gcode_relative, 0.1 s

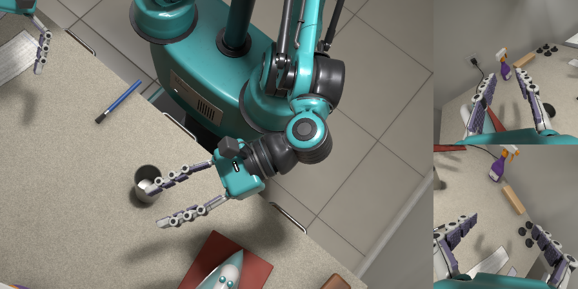R 459 -192 1094, 69 33 -64, 65 -68 34, 116. L 461 207 1147, 82 -44 -36, -48 -88 -2, 45. Camera 649 363 2080, -32 -16 -93, -65 76 10

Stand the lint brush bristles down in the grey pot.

T1 G91 G1 X0.0 Y-0.3 Z0.0
T2 G91 G1 X-0.7 Y-17.0 Z-3.1 A-1.7 B-3.5 C1.4 S45.3
